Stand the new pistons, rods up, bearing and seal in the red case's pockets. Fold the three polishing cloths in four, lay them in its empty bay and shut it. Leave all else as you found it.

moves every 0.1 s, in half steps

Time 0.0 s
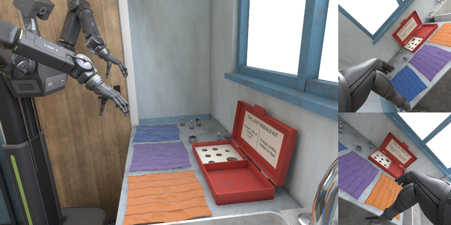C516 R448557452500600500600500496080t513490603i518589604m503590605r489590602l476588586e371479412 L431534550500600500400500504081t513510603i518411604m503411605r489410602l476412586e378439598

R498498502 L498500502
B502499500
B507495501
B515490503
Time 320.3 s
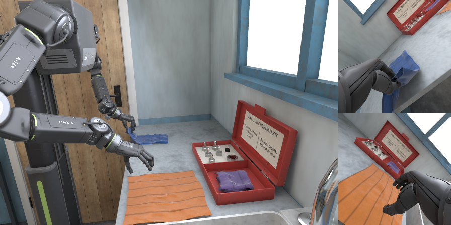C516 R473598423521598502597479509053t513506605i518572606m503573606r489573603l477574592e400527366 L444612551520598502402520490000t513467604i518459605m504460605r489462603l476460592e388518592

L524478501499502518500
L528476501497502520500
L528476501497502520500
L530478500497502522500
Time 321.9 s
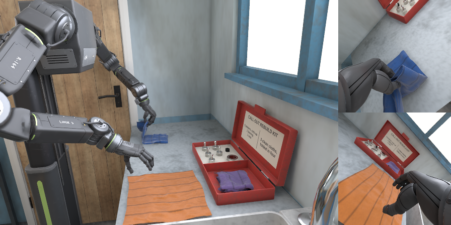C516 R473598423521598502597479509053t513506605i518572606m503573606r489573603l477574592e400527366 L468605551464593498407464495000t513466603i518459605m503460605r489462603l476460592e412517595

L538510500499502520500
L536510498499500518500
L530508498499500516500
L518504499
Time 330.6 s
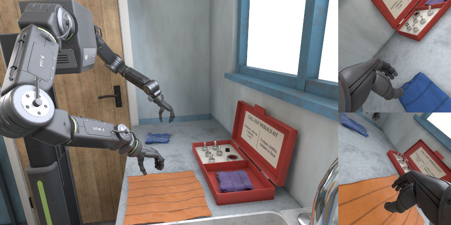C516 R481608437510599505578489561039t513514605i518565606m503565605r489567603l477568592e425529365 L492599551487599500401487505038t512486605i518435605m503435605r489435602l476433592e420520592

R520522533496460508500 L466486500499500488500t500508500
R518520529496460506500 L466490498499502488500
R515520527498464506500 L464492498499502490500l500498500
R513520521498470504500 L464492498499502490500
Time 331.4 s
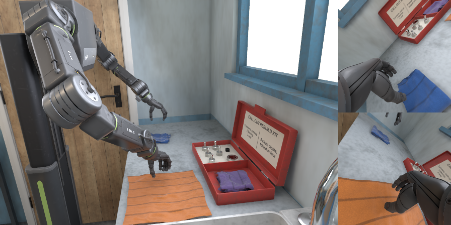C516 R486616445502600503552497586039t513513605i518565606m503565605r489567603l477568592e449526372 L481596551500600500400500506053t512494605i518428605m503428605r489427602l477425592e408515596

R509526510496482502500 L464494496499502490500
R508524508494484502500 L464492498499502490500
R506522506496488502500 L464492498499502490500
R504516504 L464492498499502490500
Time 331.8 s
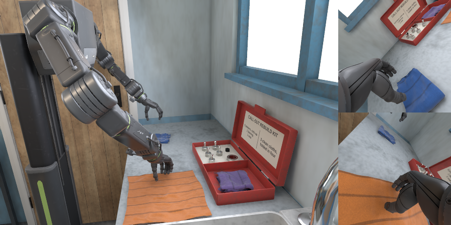C516 R488621447500600500543499590039t513513605i518565606m503565605r489567603l477568592e457525377 L476595550506600499400506507053t512494605i518428605m503428605r489427602l477425592e403513597

R500512500498496500500 L464494498499500490500
R498510500 L466494496499500490500
R498510500 L470494496499500490500
R498510500 L476494497
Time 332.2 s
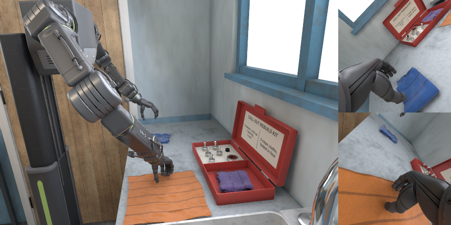C516 R488623447500600500541500591039t513513605i518565606m503565605r489567603l477568592e458526379 L471594550512599499401512507053t512494605i518428605m503428605r489427602l477425592e399511598

R498510498 L482496497500502496500
hold
hold
L498498500500500498500
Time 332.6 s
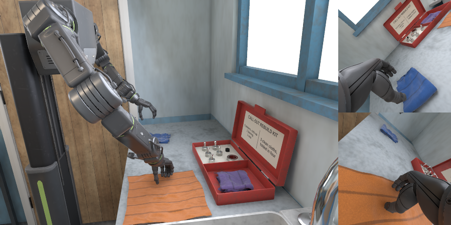C516 R488624447500600500541500591039t513513605i518566605m503565605r489567603l477568592e458526380 L469593550514599499401514508053t512494605i518428605m503428605r489427602l477425592e398510598

hold
L498500500
hold
hold
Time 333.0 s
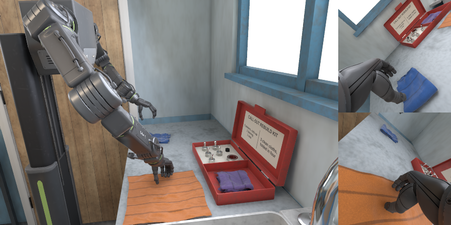C516 R488624447500600500541500591039t513513605i518566605m503565605r489567603l477568592e458526379 L469593550514599499401515508053t512494605i518428605m503428605r489427602l477425592e398510598

hold
R498502506 L498498498
R497502512
R495500522
R493500528
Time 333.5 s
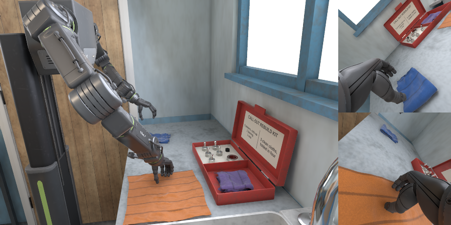C516 R488624449500600500542500591038t513513605i518564605m503565605r489567603l477568592e458527380 L468593550514599499401515508053t512494605i518428605m503428605r489427602l477425592e398510598

R494500536i500502500
R494500538
R492500540i500502500
R492500540i500503500
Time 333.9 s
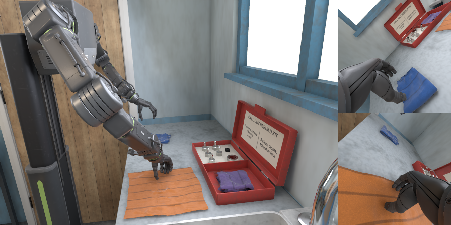C516 R487624455500600500541500591039t513513605i517565605m503565605r489567603l477568592e458530383 L469593550514599499401514508053t512494605i518428605m503428605r489427602l477425592e398510598

R494500540
R494500540
R494500534
R493500526
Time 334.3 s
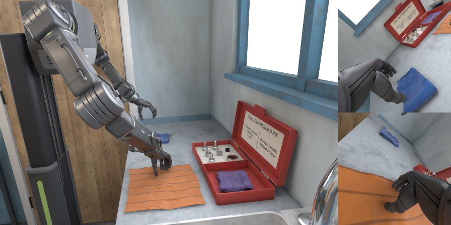C516 R486624462500600500541500591039t513513604i517566605m503565605r489567603l477568592e457533387 L469593550514599499401514508053t512494605i518428605m503428605r489427602l477425592e398510598

R497500514
Rm500501501
hold
hold
hold
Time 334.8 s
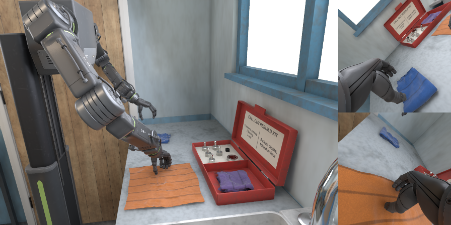C516 R486624464500600500542500591039t513513604i517567605m503565605r489567603l477568592e457534388 L468593550514599499401515508053t512494605i518428605m503428605r489427602l477425592e398510598

R498502506
R497502516
R493500528i501500501m500502500
R492500538
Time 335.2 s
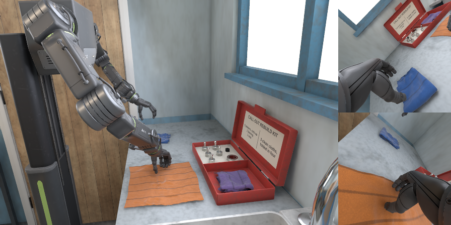C516 R486624467500600500542500591039t513513604i518566606m503566605r489567603l477568592e457534390 L469593550514599499401514508053t512494605i518428605m503428605r489427602l477425592e398510598

R492500546
R491502553
R493502556i500501500m500499500e506516542
R491502557
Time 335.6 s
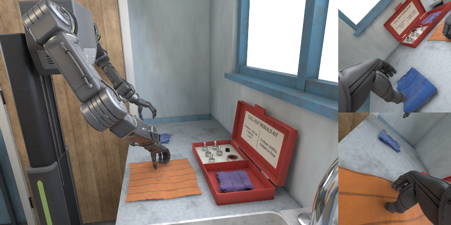C516 R485624476500600500542500591039t513513604i518564606m503566605r489567603l477568592e457537395 L468593550514599499401515508053t512494605i518428605m503428605r489427602l477425592e398510598

R491502559
R491502559
R491502559i500503500
R491502557
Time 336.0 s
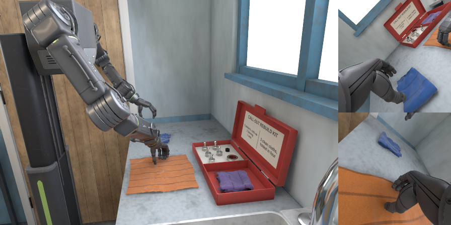C516 R483624486500600500541500591038t513513604i518564605m503565605r489567603l477568592e458540403 L469593550514599499401515508053t512494605i518428605m503428605r489427602l477425592e398510598

R491502557m500501500
R491502557i500503500
R491502559i500503500
R491500559
